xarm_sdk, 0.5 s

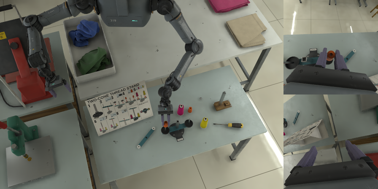R 484 -388 343, 17 28 -94, 27 -94 -23, 94. L 600 276 180, 68 6 -73, 9 -100 0, 27. Base. Camera 1384 242 1899, -50 -7 -86, -6 100 -4
right.set_servo_cartesian([484.0, -388.0, 343.2, -166.3, -13.6, 12.5])
right.set_gripper_position(850)
left.set_servo_cartesian([600.3, 275.6, 180.1, 179.8, -43.1, 5.4])
left.set_gripper_position(242)
base.move(0.0, 0.0, 0.0)

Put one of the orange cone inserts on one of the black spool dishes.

right.set_servo_cartesian([484.0, -388.0, 343.3, -166.3, -13.6, 12.5])
left.set_servo_cartesian([600.3, 275.4, 158.9, 180.4, -43.3, 5.0])
left.set_gripper_position(187)
